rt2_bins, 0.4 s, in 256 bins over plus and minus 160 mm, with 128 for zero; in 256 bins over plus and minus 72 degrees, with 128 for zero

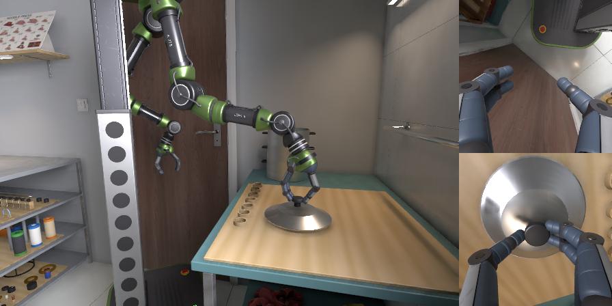R 422 -518 881, -4 5 -100, -60 79 7, 28, tips 0 -22 145, 12 22 146, -12 24 146. L 107 219 831, 15 0 -99, -99 0 -15, 64, tips 0 41 145, 12 -40 146, -12 -40 146. Base. Camera -36 -1168 1163, 33 93 -18, 94 -34 -1

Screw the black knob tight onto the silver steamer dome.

0 126 128 128 128 128 58 229 128 129 127 128 127 128 128 126 128 128 128 128 128 128 128 125 128 128 128 128 128 128 128 128 128 128 128 128
